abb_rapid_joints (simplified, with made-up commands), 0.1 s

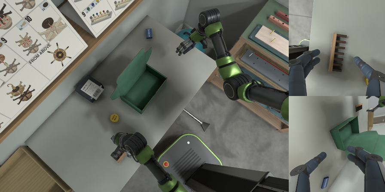R joints 21 26 81 5 -108 -101, 600 -305 184, 10 70 -71, 10 70 71, 52, tips 0 -35 145, 12 34 147, -12 34 147. L joints -1 -11 114 -20 -69 -171, 431 279 93, -11 23 -97, 98 21 -6, 85, tips 0 51 145, 12 -50 146, -12 -50 147. Torso joints 769. Base. Camera 328 210 1159, 22 -18 -96, -66 -75 -1
T_ROB_R: MoveAbsJ [20.8,26.0,80.9,5.3,-107.8,-101.0], v10, fine, tool0;
T_ROB_R: g_MoveTo 52.0;
T_ROB_R: Set_thumb [0.0,-35.2,145.4];
T_ROB_R: Set_index [11.5,33.6,146.6];
T_ROB_R: Set_middle [-11.5,34.2,146.8];
T_ROB_L: MoveAbsJ [-1.3,-11.5,114.2,-20.2,-69.3,-170.6], v10, fine, tool0;
T_ROB_L: g_MoveTo 84.6;
T_ROB_L: Set_thumb [0.0,51.5,145.2];
T_ROB_L: Set_index [11.5,-50.1,146.4];
T_ROB_L: Set_middle [-11.5,-50.3,146.8];
Set_torso [768.6];
Set_base [0.0,0.0,0.0];

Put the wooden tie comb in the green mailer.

T_ROB_R: Set_thumb [0.0,-34.9,145.4];
T_ROB_R: Set_index [11.5,33.6,146.5];
T_ROB_R: Set_middle [-11.5,33.9,146.7];
T_ROB_L: MoveAbsJ [-0.3,-11.8,114.4,-18.8,-68.7,-170.3], v60, fine, tool0;
T_ROB_L: g_MoveTo 85.1;
T_ROB_L: Set_thumb [0.0,51.8,145.2];
T_ROB_L: Set_index [11.5,-50.5,146.4];
T_ROB_L: Set_middle [-11.5,-50.6,146.8];
Set_base [0.0,-0.1,0.0];
